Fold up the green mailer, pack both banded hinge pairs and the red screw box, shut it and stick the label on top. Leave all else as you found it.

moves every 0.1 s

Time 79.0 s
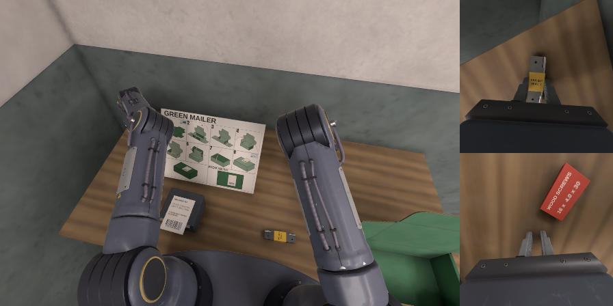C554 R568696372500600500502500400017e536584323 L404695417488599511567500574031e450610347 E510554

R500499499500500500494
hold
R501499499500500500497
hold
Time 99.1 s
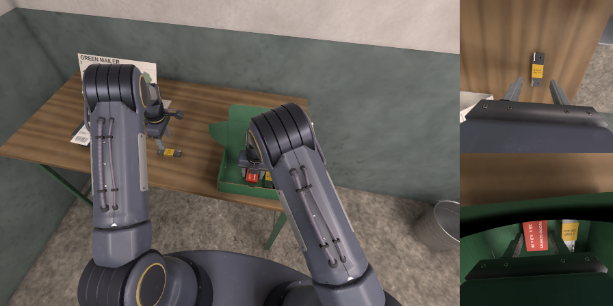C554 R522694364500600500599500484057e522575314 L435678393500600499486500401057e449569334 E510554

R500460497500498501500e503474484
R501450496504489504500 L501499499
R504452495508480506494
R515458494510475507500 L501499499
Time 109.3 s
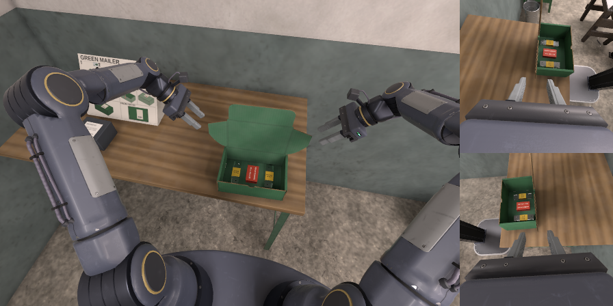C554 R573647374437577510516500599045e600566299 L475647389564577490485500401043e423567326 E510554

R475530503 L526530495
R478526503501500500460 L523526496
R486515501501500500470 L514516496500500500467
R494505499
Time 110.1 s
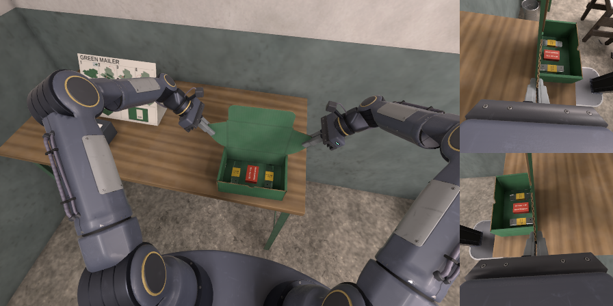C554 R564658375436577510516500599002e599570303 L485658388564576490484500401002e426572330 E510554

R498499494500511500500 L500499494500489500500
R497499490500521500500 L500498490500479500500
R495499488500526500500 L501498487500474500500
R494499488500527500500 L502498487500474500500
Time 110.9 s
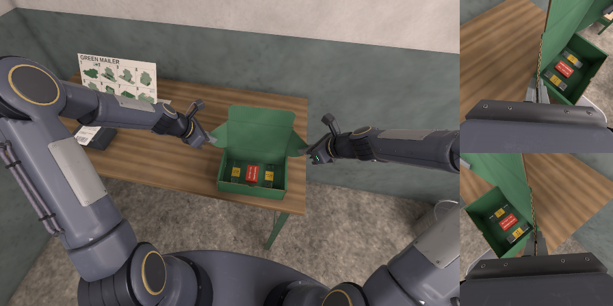C554 R560658368459577549577500564002e598555288 L486658380555576534552500415002e423557316 E510554

R489499492500526500500 L508499490500474500500
R488499493500526500500 L509499490500474500500
R488499495500526501500e494499505 L510498491500475500500
R488499496500526500500e493502509 L511499492500474500500e520495504
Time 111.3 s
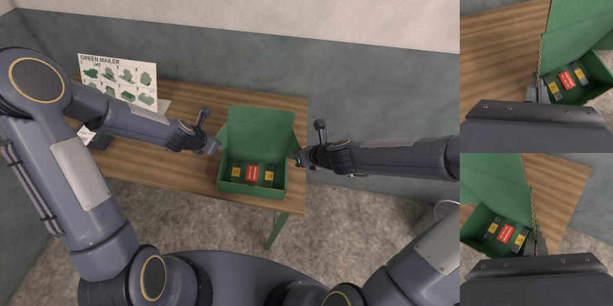C554 R555658365482577562596500529002e595553287 L490658376537577553581501442002e429552314 E510554

R487499497500526500500e489503515 L512499493500474499500e522498507
R487500498501525500500e485504519 L511500493500475499500e524501510
R487502496505525500500e485509525 L511501492504475498500e523507517
R488505494510522500500 L510504490509477497500
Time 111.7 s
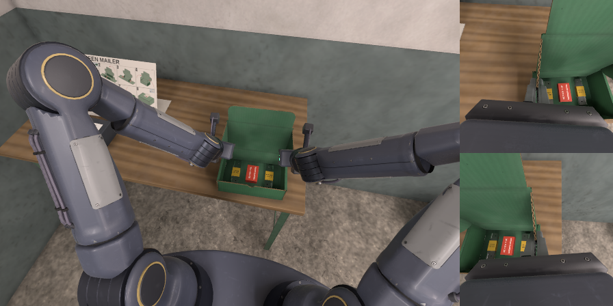C554 R550659364506574567600499491002e590555295 L494659373515574566597501477002e438552319 E510554

R491509491516516499500 L506508489515484496500
R495512489520508498500 L502511488520492496500
R497514488523503496500 L499513488524498496500
R498516489525500495500 L498515489526501496500
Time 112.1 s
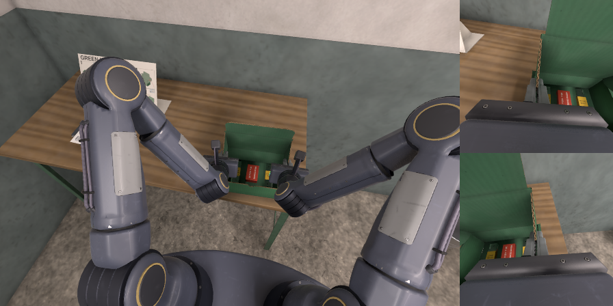C554 R548663359517549585598501480002e585569311 L495664368511550586599499487002e447567333 E510554

R499518489526499494500e483569545 L497517490527501496500
R499518490525498495500 L498517490525501496500
R499512493516499497500 L499511493516501498500
hold
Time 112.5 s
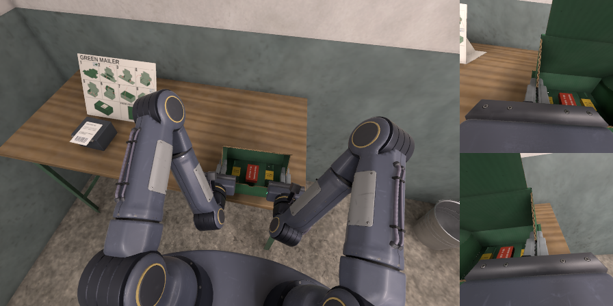C554 R548669356517522596598502482002e578595325 L494670364514522596599499486002e460593345 E510554

hold
L500499499
R500500499500500499518
hold
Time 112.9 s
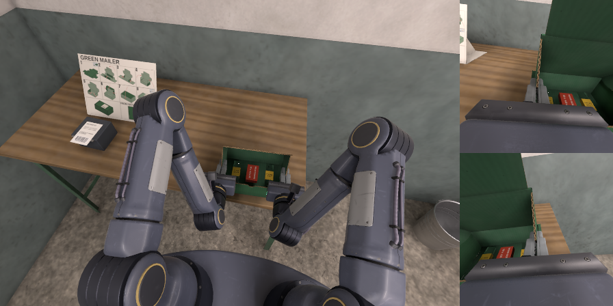C554 R548669356517522596598502482002e578595325 L494670365514523596599499486002e460593345 E510554

hold
hold
R500498498499500500500
R498496490492499501500
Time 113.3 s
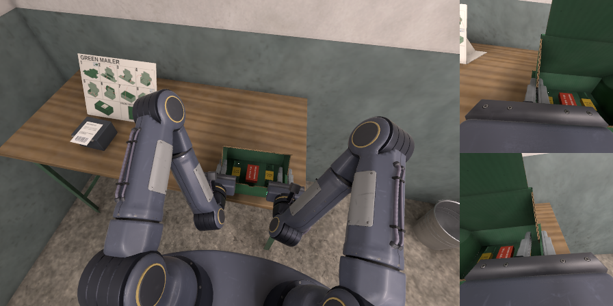C554 R547669355517524595598501482020e578594325 L494669365514523596599499485002e460593345 E510554

R496495481484499502500
R496494476481499503500
R497491478482498502532
R503480492487496498500
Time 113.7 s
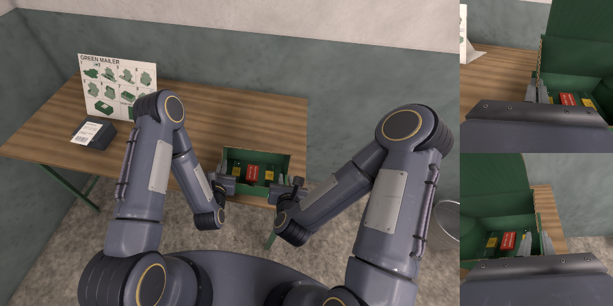C554 R546667348514546588599500484020e583580319 L494669365514523596599499485002e460593345 E510554

R509470507491492494500
R509474510491484492500e522448447
R504486505490477492500e522460449
R502493502489473492500e516467451
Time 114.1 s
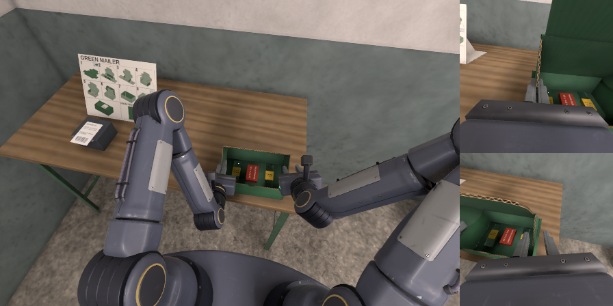C554 R549657351498559581598487512037e591558299 L494670365514523596599499485002e460593345 E510554

R501495501488473491500e508472455
R501495501487473491500
R501494501487473492500
R501494501487474492500
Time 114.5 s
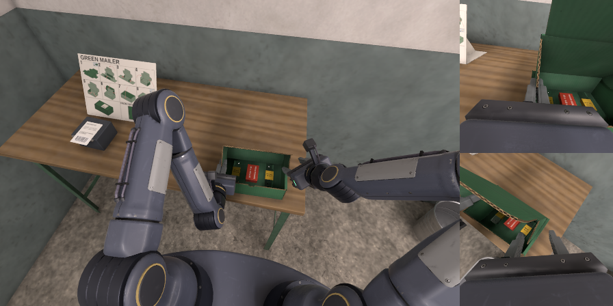C554 R550655352478574564583480551052e592548282 L494669365514523596599499485002e460592345 E510554

R500495501487474492500
R499495501487474492500
R501495501486474492500
R501494500486474492500
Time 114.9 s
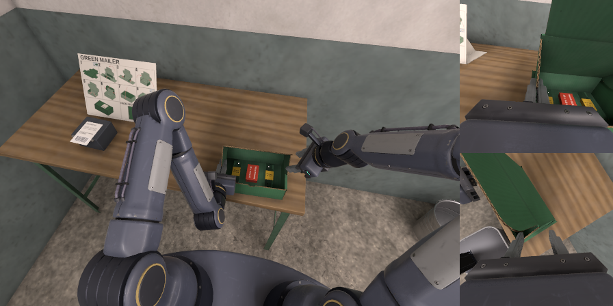C554 R551653353468587538555485582052e585543280 L494669365514523596599500485002e460592345 E510554

R502495500486474492500
R502495500486474491500
R502492502487476491500
R505478508490484490500
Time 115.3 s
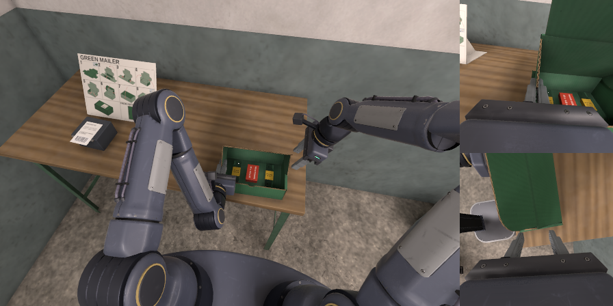C554 R551650354470595512524496597052e581545287 L494669365514523596599499485002e460592345 E510554

R507463515493491488500
R496456519
R481459519499499500500
R463476511502500512500
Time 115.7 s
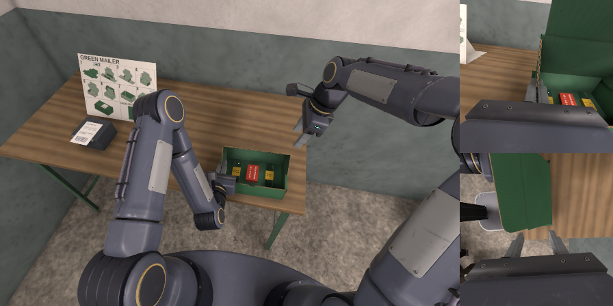C554 R548632362477597504516500599052e575544289 L494669365514523596599500485002e460592345 E510554

R451493502503500520500
R463507488503500516500
R482515478
R493520475500501502500
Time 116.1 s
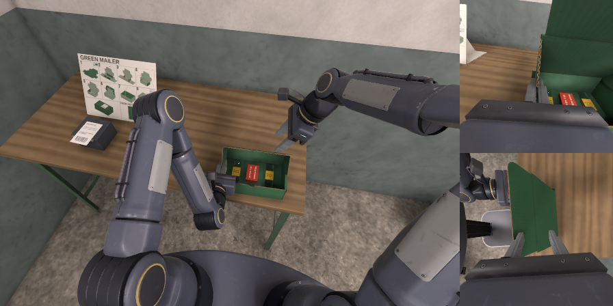C554 R535636357461592507516499599052e578544287 L494669365514523596599499485002e460592345 E510554

R495523479
R496527488
R498530498500500500496
R501531508
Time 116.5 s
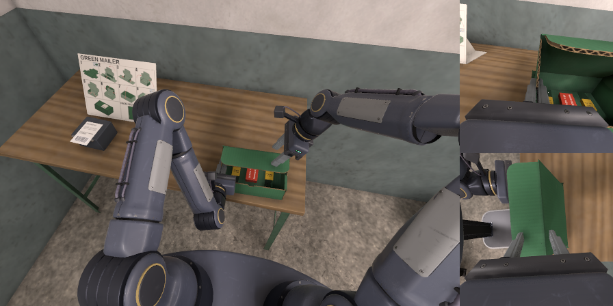C554 R534647354460591506516501599053e579546290 L494670365514523596599499486002e460593345 E510554

R504529514502500500473
R504522513509500499500
R503513509515500497464
R503509504516500497500
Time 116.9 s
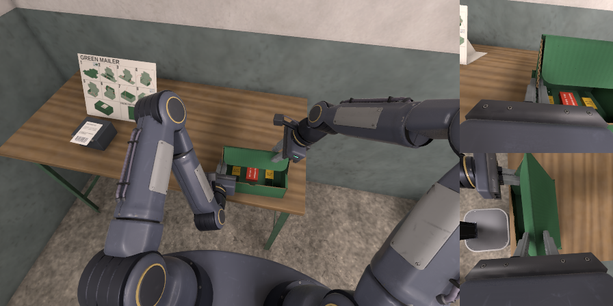C554 R536653360462590520516485598023e580549293 L494670365514522597599500486002e460593345 E510554

R502507502514500497500
R501507501510500498500
R501506502507500499500
R502505501503500499496
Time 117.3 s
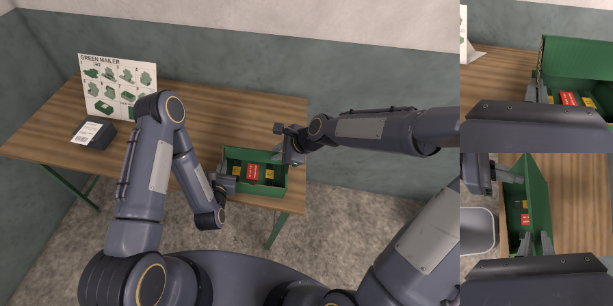C554 R536653361463587533515470594019e581547290 L494670365514523596599500486002e460593345 E510554

R502505500
hold
hold
L500498499500500499515
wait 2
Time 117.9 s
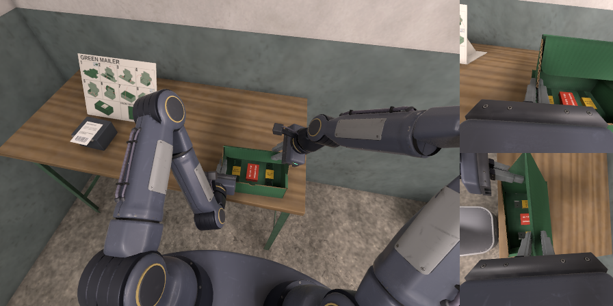C554 R536653361464587533515470594019e581547290 L494670365514523596599500486002e460593345 E510554

hold
hold
hold
L500500498500502500500
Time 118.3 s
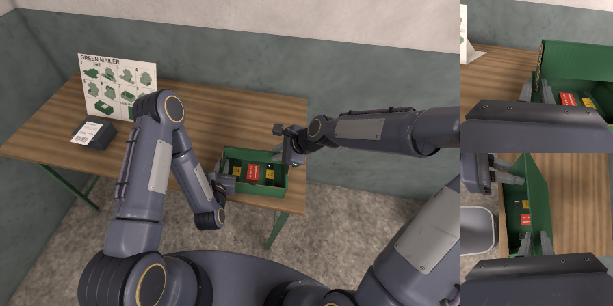C554 R536654361464587533515471594018e581547291 L494669365514523596599499485017e460592345 E510554

L498499491498512501500
L496498483496523502500e480478494
L494497478495529503500
R501503499501501499500 L492497479494529503500
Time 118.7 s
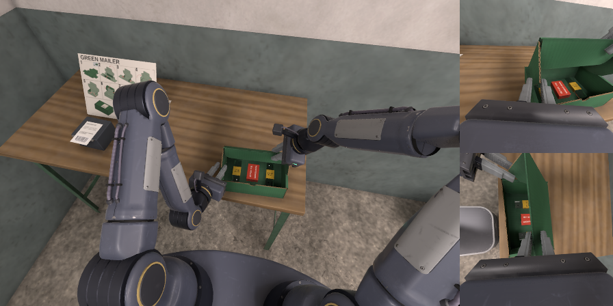C554 R536654361464587533515471594018e581547291 L492668358544529585589501454017e453585343 E510554

R500508495507501499500 L483496488493523504500
R499513490513500498500 L473494497492517506500
R500519484517500497500 L466491502491514507500
R499520485519500496500 L464492503493512508513
